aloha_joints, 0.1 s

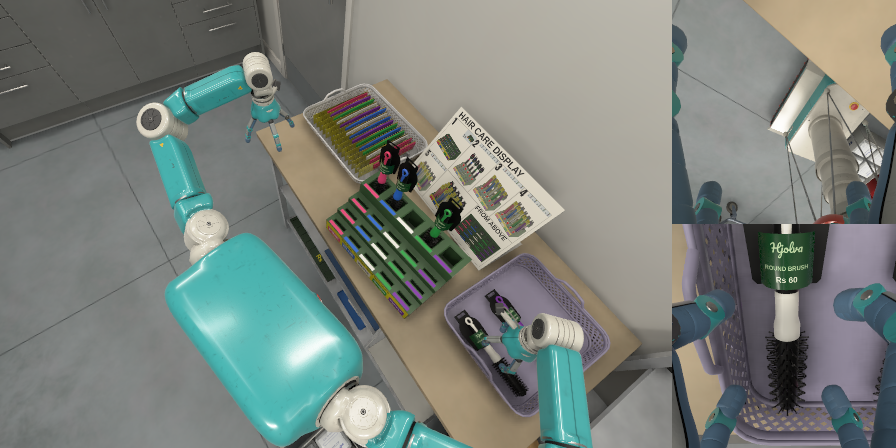R joints 97 93 -87 105 107 -86 89, 430 -433 102, 0 0 -100, 52 -85 0, 76, tips 0 -45 123, 45 0 123, 0 45 123, -45 0 123. L joints 78 96 -48 101 -71 108 12, 401 457 202, 0 -1 -100, 96 -30 1, 126, tips 0 73 123, 73 0 123, 0 -73 123, -73 0 123. Torso joints 323. Base. Camera 23 -188 981, 34 31 -89, 72 -69 4
[1.364, 1.677, -0.845, 1.760, -1.243, 1.879, 0.205, 1.00, 0.000, 0.073, 0.123, 0.073, 0.000, 0.123, 0.000, -0.073, 0.123, -0.073, 0.000, 0.123, 1.686, 1.631, -1.525, 1.839, 1.860, -1.496, 1.553, 0.60, 0.000, -0.045, 0.123, 0.045, 0.000, 0.123, 0.000, 0.045, 0.123, -0.045, 0.000, 0.123, 0.323, 0.000, 0.000, 0.000]

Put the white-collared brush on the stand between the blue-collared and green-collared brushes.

[1.365, 1.677, -0.845, 1.760, -1.243, 1.880, 0.206, 1.00, 0.000, 0.073, 0.123, 0.073, 0.000, 0.123, 0.000, -0.073, 0.123, -0.073, 0.000, 0.123, 1.659, 1.634, -1.533, 1.836, 1.847, -1.468, 1.530, 0.60, 0.000, -0.044, 0.123, 0.045, 0.000, 0.123, 0.000, 0.045, 0.123, -0.045, 0.000, 0.123, 0.323, 0.000, 0.000, 0.000]
